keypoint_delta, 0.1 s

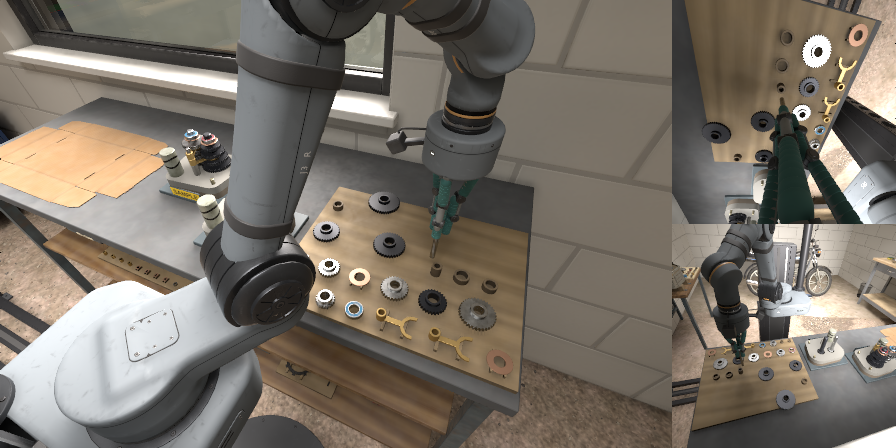R 162 417 404, 0 100 0, 46 0 -89, 8. Base. Camera 557, -3 70 71, 100 4 0

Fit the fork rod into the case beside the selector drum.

R459489513503500492496500506 B500500500
